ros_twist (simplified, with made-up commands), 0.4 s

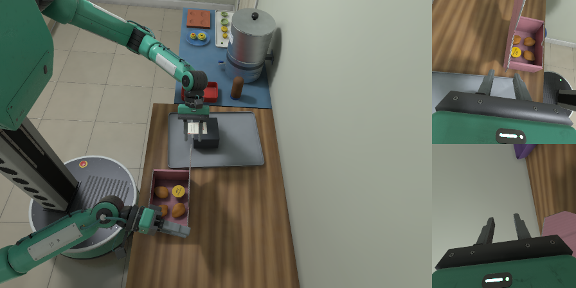R 631 -297 275, 98 -6 -20, -20 9 -98, 41. L 595 71 191, 10 -63 -77, -99 -14 -1, 40. Base. Camera 673 -495 1043, 1 55 -84, 99 12 9

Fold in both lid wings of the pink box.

right_twist: {linear: {x: 0.032, y: -0.007, z: -0.082}, angular: {x: 0.18, y: 1.14, z: 0.17}}
right_gripper: {position: 0.041}
left_twist: {linear: {x: 0.000, y: 0.000, z: 0.000}, angular: {x: 0.00, y: 0.00, z: 0.00}}
left_gripper: {position: 0.040}
cmd_vel: {linear: {x: 0.000, y: 0.000}, angular: {z: 0.000}}
